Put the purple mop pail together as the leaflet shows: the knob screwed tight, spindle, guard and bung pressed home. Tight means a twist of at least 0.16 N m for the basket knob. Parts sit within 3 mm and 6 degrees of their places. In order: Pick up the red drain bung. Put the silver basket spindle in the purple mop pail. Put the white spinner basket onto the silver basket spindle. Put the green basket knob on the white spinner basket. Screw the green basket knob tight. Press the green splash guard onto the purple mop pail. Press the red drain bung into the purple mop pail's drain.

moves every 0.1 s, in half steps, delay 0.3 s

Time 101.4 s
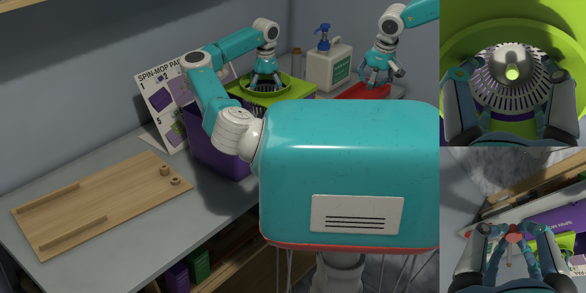C534 R606665568491596526411480540021t500483622i518500622m500517622r483500622e658581509 L533694620500600501575499566121t500565624i563500621m500431623r432500624e479649571

Rt502527481i460495465m510466474r529493480 Lt500514495i527500487
Rt502528481i460495465m510466474r529493480 Li527500486
Rt502528481i460495466m510466474r529493481
Rt502527481i460495465m510466474r529493480 Lt500515494i527500485r472500481
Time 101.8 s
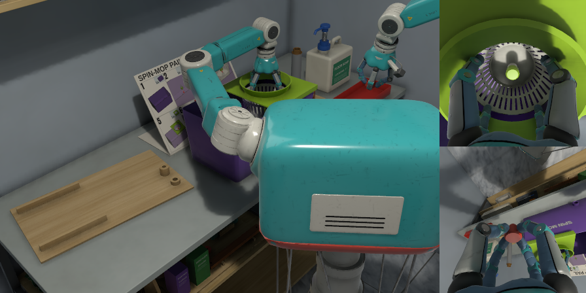C534 R606665569491596526411480540021t500483622i518500622m500517622r483500622e658581509 L533694620500600501575500567120t500565624i567500624m500431623r431500624e479648571

R498502496499502503500t502527481i460495465m510466474r529493480 Lt500501498i506500496m500495497r494500495
R492510497496506506500t502528481i460495465m510466474r529493480e492502506 L498492496t500499498i495500498m500502499r506500498
R488522497492512512500t502528481i460495466m510466474r529493481e482502510 L498494496t500498499i494500499m500504500r504500500
R480534500488518518500t502527481i460495465m510466474r529493480e479504518 L498500496t500498500i497500499m500505500r506500500
R479542502487522521500t502527481i460495465m510466474r529493480e481508528 Lt500497500i497500500m500506500r505500501
R480546504486522523500t502528481i460495465m510466474r529493480e486512532 L500498500i498500500m500505500
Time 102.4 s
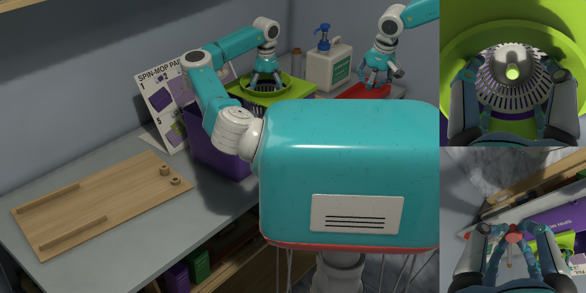C534 R606666569490596526411479542021t500483622i518500622m500517622r483500622e657581509 L533693620500600501574499567118t500564624i565500624m500432623r434500623e479648571

R479546502484522524500t502528481i460495466m510466474r529493481e493518535 L499480498t500498500
R478546501484524524500t502527481i460495465m510466474r529493480e499522539 L500456496t500492502i484500501m500516502r517500501
R479546502487526525500t502527481i460495465m510466474r529493480e505524541 L497434493500496500500t500501500i499500500m500501500r501500500
R481546502487524525500t502528481i460495465m510466474r529493480e507528541 L492418482500484500500t500501500
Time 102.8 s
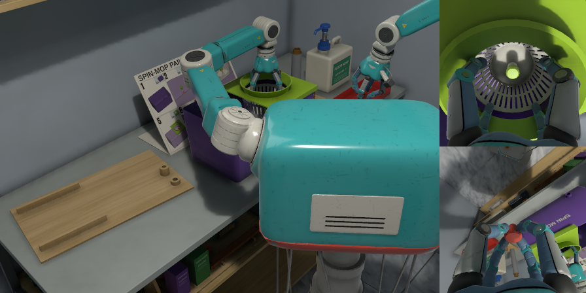C534 R601674569480596519422473556021t500483622i518500622m500517622r483500622e653582514 L533693620500600500574500567109t500561623i560500623m500438623r439500623e480648571

R480544500484524524500t502528481i460495466m510466474r529493481e507530541 L480418463500472500500t500509499i513500499m500488499r486500499e474444481
R478542499484524524500t502527481i460495465m510466474r529493480e507532541 L466434441500466500500t500513499i517500499m500483499r483500499e448438466
R476540499487524525500t502527481i460495465m510466474r529493480e509534542 L452454425500464500500t500511500e430456458
R478540499486524523500t502528481i460495465m510466474r529493480e516540541 L447478416500464500500e424480454
